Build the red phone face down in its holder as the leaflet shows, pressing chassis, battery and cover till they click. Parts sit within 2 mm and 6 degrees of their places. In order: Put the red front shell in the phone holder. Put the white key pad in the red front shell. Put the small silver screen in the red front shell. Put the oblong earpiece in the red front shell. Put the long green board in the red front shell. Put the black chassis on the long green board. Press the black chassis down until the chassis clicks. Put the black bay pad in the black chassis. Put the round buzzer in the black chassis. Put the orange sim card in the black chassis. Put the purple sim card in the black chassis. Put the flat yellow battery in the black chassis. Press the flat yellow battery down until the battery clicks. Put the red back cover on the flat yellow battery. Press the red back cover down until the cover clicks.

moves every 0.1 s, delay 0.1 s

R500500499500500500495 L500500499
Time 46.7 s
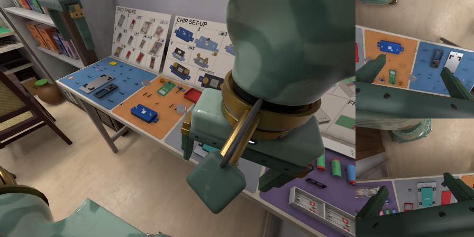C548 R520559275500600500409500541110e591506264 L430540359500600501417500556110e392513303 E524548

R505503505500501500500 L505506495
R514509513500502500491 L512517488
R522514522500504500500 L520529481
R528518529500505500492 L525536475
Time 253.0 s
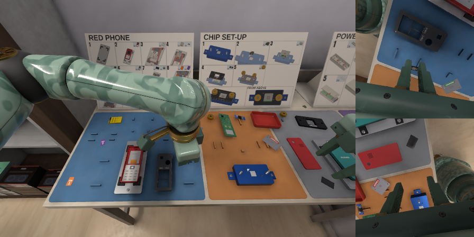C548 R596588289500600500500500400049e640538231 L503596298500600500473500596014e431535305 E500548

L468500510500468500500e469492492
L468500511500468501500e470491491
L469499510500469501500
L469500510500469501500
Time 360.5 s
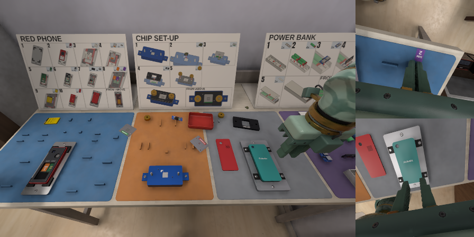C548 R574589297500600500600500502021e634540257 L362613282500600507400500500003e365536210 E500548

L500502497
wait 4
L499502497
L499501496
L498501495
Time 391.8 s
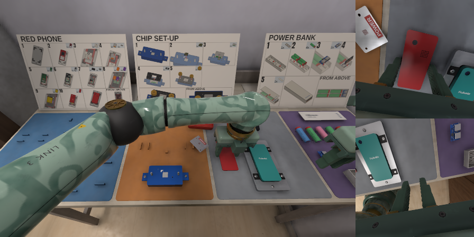C548 R596589289500600500600500502021e640539232 L544613311500600500600500501051e472557297 E500548

hold
L499496500500500500497
L499489500
L500484500
L500485499
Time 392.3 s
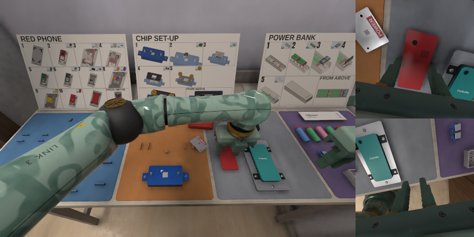C548 R596589289500600500600500502021e640539232 L543611311500600500600500501051e472556298 E500548

L500490499
hold
L500498500
hold
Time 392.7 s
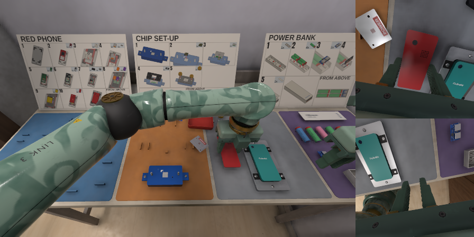C548 R596589289500600500600500502021e640539232 L543607311500600500600500501051e472553298 E500548

hold
L496486499
L490474499
L474474498
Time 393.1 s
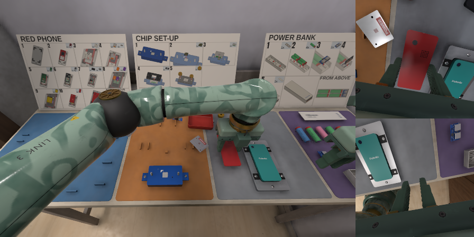C548 R596589289500600500600500502021e640539232 L542603310500600500600500501051e471552299 E500548

L458483496
L448491496
L446497495
L446500495e447503505
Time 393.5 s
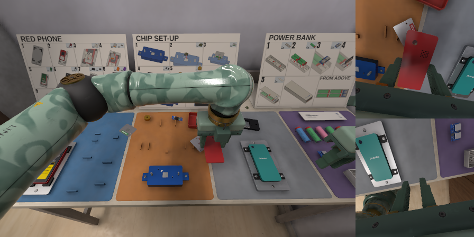C548 R596589289500600500600500502021e640539232 L525597309501600501600499501051e455547304 E500548

L446501495
L444501495
L445500495
L446500495
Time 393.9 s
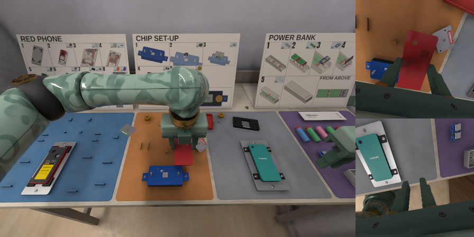C548 R596589289500600500600500502021e640539232 L503597308501600501600499501051e433547305 E500548

L446500495
L445500495
L445500495
L445501495e451505473
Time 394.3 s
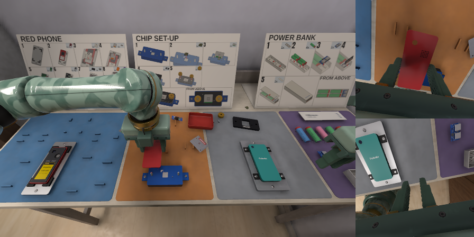C548 R596589289500600500600500502021e640539232 L480597306501600501600499501051e410547299 E500548

L445501495
L446500495
L446500494
L446500494
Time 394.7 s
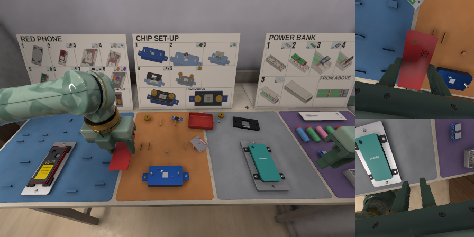C548 R596589289500600500600500502021e640539232 L457597304501600501600499501051e390548286 E500548

L445501495
L445500496
L446500495
L447500495
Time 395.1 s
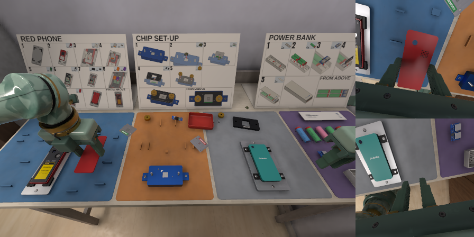C548 R596589289500600500600500502021e640539232 L435597302501600500600499501052e374547267 E500548

L447501495
L449503496
L454506496
L469512497
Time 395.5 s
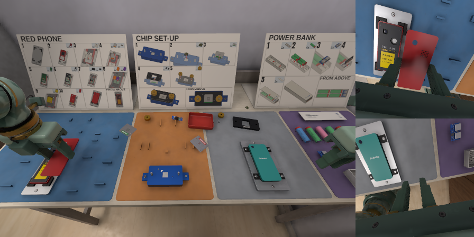C548 R596589289500600500600500502021e640539232 L413598301501600500600499501052e365544248 E500548

L485516499
L495512500
hold
hold
